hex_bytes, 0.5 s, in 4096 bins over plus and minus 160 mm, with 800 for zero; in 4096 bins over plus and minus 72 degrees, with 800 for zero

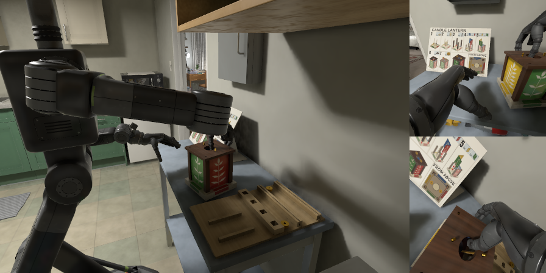R 54 364 877, -3 100 1, 83 2 56, 61, tips 15 9 125, 24 84 126, 7 85 126, -10 40 65, -21 39 59. L -173 429 965, 64 71 -28, -63 28 -72, 96, tips 15 12 123, 21 -106 124, 4 -106 125, -13 -107 122, -28 -104 102. Base. Camera 540, -1 35 94, 100 2 0

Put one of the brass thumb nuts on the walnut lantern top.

80B7F76408008008005CD800800800800800800800800800800800800800800800800800800800800800000800800800800800800800800800800800800800800800800800800
